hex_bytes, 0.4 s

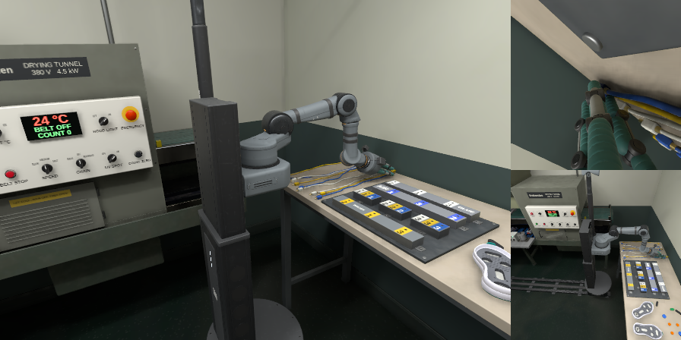R 641 511 1306, 81 42 40, -41 90 -12, 18. Base. Camera 1385, -2 34 94, 100 5 0

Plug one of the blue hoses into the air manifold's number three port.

7FF7C77D87EA8017F6FFF800800800
